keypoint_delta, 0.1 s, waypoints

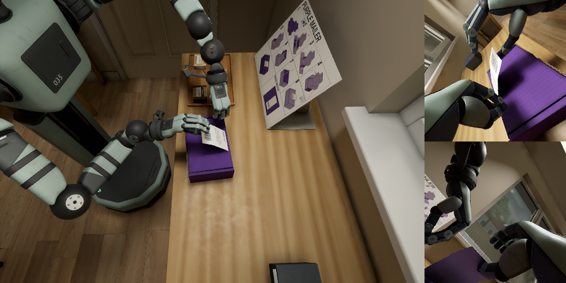R -27 526 330, 91 41 -5, 41 -91 -4, 35, tips 12 15 104, 18 63 105, 3 63 105, -11 64 102. L 15 580 416, -1 100 0, -29 0 96, 0, tips 12 -42 100, 21 -40 103, 3 -41 105, -11 -42 102. Base. Camera 1476, 0 88 48, 100 0 0

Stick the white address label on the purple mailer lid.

R485526497502497500498505500t501501501i500500500m500500500 L504497458500501500500501500t496507503i499499500m499499500 B500499500
